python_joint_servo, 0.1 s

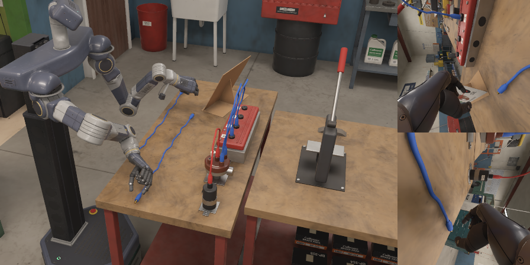R joints 25 90 -129 108 37 -102 79, 449 -261 48, -1 -80 -61, 100 -1 0, 21, tips 15 21 124, 15 72 126, 7 43 74, -10 40 66, -22 39 60. L joints 49 27 -44 119 -15 -94 -25, 459 400 143, 1 71 -71, -100 1 0, 14, tips 15 -27 124, 15 -67 125, 6 -44 74, -10 -41 66, -21 -39 60. Torso joints 585. Base. Camera 1040 -1425 1137, -24 81 -54, 96 29 1
right.servo_j([0.428, 1.579, -2.245, 1.892, 0.648, -1.787, 1.386])
right.gripper.move(0.021)
right.move_thumb(0.015, 0.021, 0.124)
right.move_index(0.015, 0.072, 0.126)
right.move_middle(0.007, 0.043, 0.074)
right.move_ring(-0.010, 0.040, 0.066)
right.move_little(-0.022, 0.039, 0.060)
left.servo_j([0.853, 0.478, -0.759, 2.076, -0.259, -1.641, -0.432])
left.gripper.move(0.014)
left.move_thumb(0.015, -0.027, 0.124)
left.move_index(0.015, -0.067, 0.125)
left.move_middle(0.006, -0.044, 0.074)
left.move_ring(-0.010, -0.041, 0.066)
left.move_little(-0.021, -0.039, 0.060)
torso.move(0.585)
base.move(0.000, 0.000, 0.000)

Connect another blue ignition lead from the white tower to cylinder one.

right.servo_j([0.424, 1.562, -2.257, 1.879, 0.635, -1.783, 1.393])
right.gripper.move(0.015)
right.move_thumb(0.015, 0.027, 0.124)
right.move_index(0.015, 0.066, 0.126)
right.move_little(-0.021, 0.039, 0.060)
left.gripper.move(0.019)
left.move_thumb(0.015, -0.022, 0.124)
left.move_index(0.015, -0.072, 0.125)
left.move_little(-0.021, -0.039, 0.059)
